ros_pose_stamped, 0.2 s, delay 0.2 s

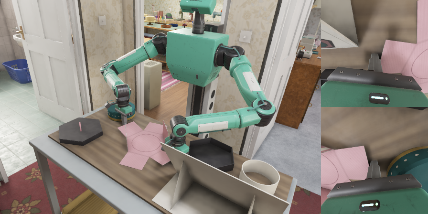R 526 -171 25, 1 6 -100, -22 -97 -6, 0. L 622 237 24, -1 -5 -100, -23 -97 5, 0. Base. Camera 1329 638 753, -72 -50 -48, -59 81 4
right_pose: {position: {x: 0.5259, y: -0.1715, z: 0.0245}, orientation: {x: -0.993, y: 0.110, z: -0.003, w: 0.031}}
right_gripper: {position: 0.0000}
left_pose: {position: {x: 0.6219, y: 0.2372, z: 0.0244}, orientation: {x: 0.993, y: -0.116, z: -0.002, w: 0.023}}
left_gripper: {position: 0.0000}
base: {forward: 0.0000, left: 0.0000, turn_left: 0.000}

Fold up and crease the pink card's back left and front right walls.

right_pose: {position: {x: 0.5289, y: -0.1679, z: 0.0266}, orientation: {x: -0.994, y: 0.106, z: -0.002, w: 0.030}}
right_gripper: {position: 0.0002}
left_pose: {position: {x: 0.6207, y: 0.2303, z: 0.0241}, orientation: {x: 0.993, y: -0.116, z: -0.003, w: 0.023}}
base: {forward: 0.0000, left: -0.0001, turn_left: 0.000}
